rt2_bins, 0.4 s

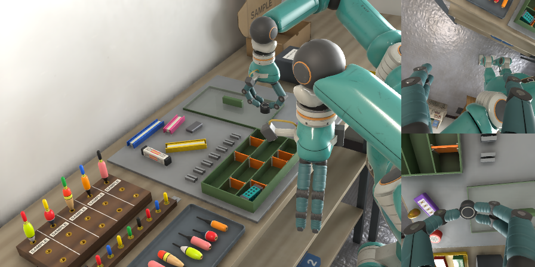R 454 -235 859, 1 -1 -100, 94 -33 1, 24, tips 0 -22 130, 12 18 131, -12 20 131. L 267 337 1058, 0 0 -100, 0 -100 0, 126, tips 0 75 145, 12 -74 147, -12 -74 147. Base. Camera 220 986 1626, 28 -78 -56, -96 -28 -9

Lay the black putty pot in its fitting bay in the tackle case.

0 123 188 126 128 128 128 236 128 128 128 128 128 128 128 128 129 128 128 128 128 128 128 0 128 128 128 128 128 128 128 128 128 128 128 128
